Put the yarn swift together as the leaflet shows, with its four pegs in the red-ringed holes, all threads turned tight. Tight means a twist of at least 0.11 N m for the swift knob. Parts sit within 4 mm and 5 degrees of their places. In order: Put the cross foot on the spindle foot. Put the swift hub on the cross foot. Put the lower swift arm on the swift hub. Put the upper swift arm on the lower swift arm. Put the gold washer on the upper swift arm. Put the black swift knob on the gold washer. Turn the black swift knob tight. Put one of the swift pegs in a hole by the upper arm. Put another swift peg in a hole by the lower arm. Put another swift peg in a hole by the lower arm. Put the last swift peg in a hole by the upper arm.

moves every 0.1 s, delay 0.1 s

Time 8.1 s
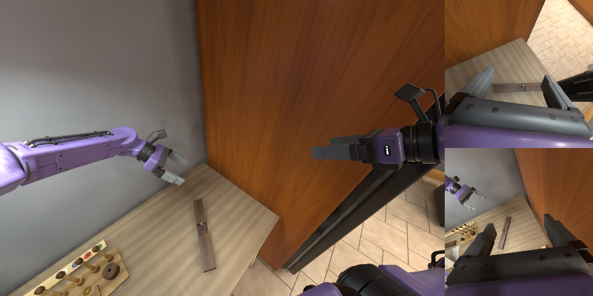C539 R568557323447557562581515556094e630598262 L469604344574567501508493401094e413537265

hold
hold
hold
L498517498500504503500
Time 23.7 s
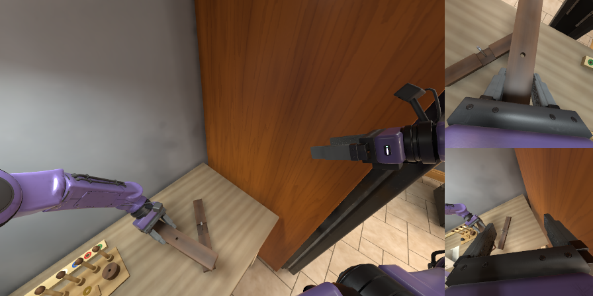C539 R568557323447557562581515556094e630598263 L454653308552582477460500408049e421540272

L524506503499476499500
L524506503500476500500
L524506503500475500500
L523506503500476500500
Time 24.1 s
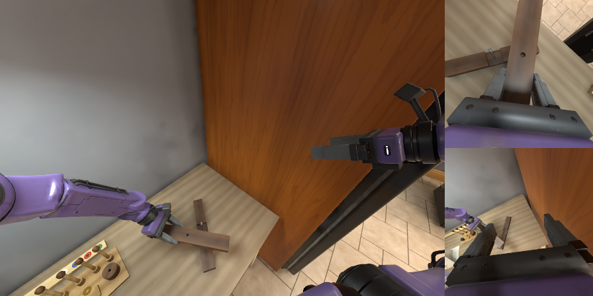C539 R568557323447557562581515556094e630598263 L462655309557582492487500401049e421539271

L523506503500476499500
L522506503500477499500
L520505502500479499500
L516504502500483500500
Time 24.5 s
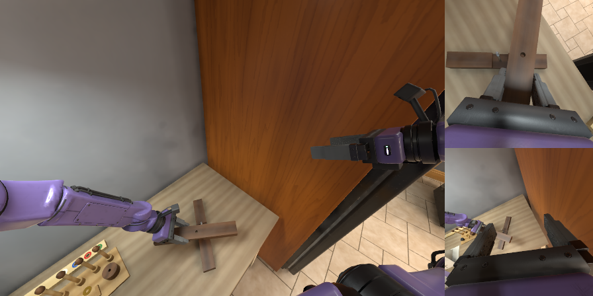C539 R568557323447557562581515556094e630598263 L470658311557582508514500401049e418539271

L510502501500488500500
L506501500
L503500500500497499500
hold
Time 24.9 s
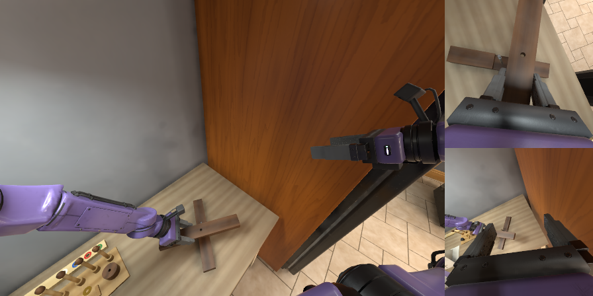C539 R568557323447557562581515556094e630598263 L473659311555582516528500404049e416541271

hold
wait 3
L499499499
hold
hold
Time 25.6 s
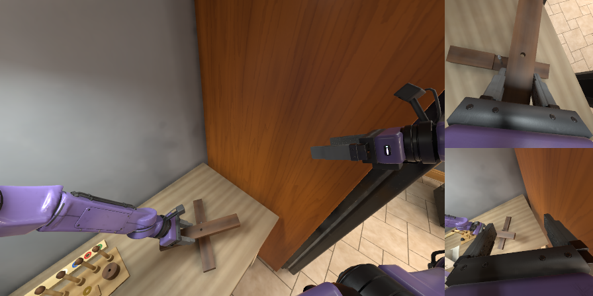C539 R568557323447557562581515556094e630598263 L473659311555582516528500404049e415541271

hold
hold
L498502511
L496505523501500499500
L494509531
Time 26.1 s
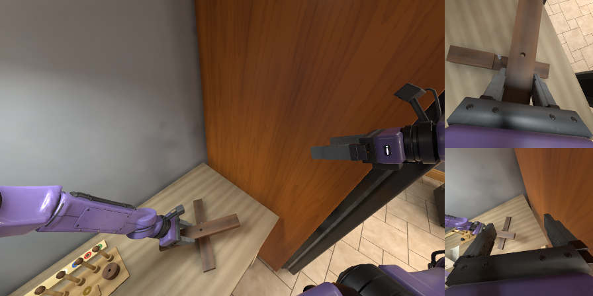C539 R568557323447557562581515556094e630598263 L473659312555582516528500404049e415541271

L494512532501501500500
L495514526
L497515518
L498514510
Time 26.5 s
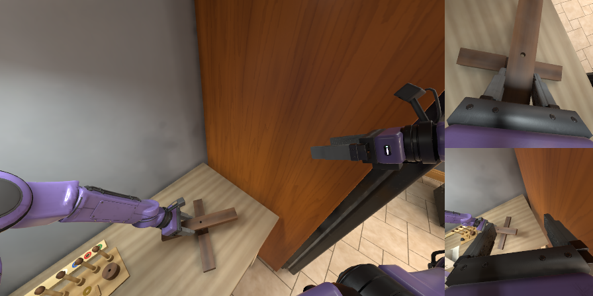C539 R568557323447557562582515556094e630598263 L472663321556581516527500404049e420546275

L499512504
L499511501
L499513500
L500515500
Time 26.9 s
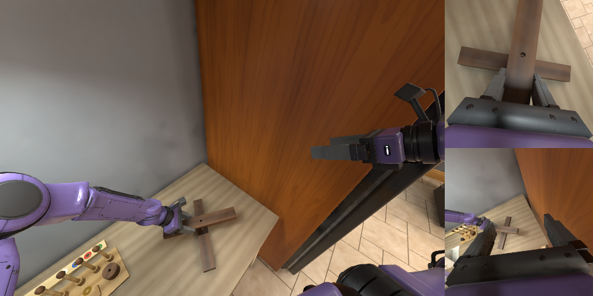C539 R568557323447557562581515556094e630598263 L471667324556582516527500404049e420550277

L500516500
L500511500
hold
hold
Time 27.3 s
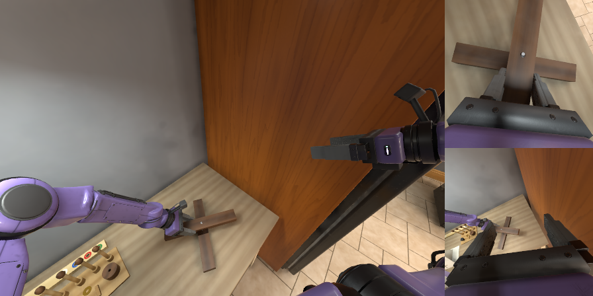C539 R568557323447557562581515556094e630598263 L471672324556582516527500404049e419555279

hold
L500507500
L500515500
L501520501
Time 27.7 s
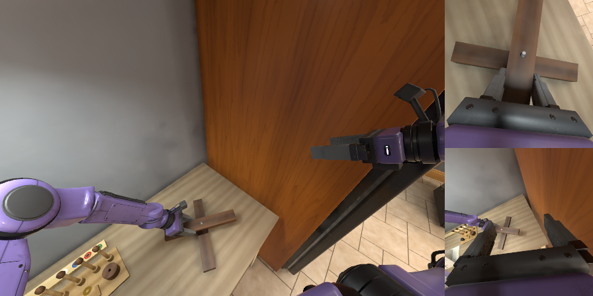C539 R568557323447557562581515556094e630598263 L471674324556582516527500404049e419555279

L501519501
L501513502
L501508502
L500503501
